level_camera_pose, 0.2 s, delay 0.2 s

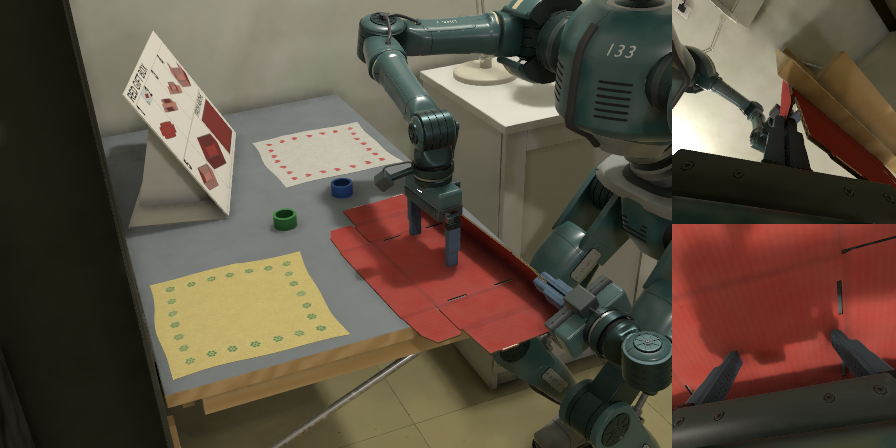R 120 693 1153, -1 100 0, -42 0 91, 110. L 271 672 980, -42 0 91, -81 46 -37, 2. Base. Camera 1488, -3 49 87, 100 7 0
R530673538499600500458500591110 L568668495458500591419546463002 B500500500

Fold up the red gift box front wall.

R530674538500600500458500591110 L566669495458499591428561467003
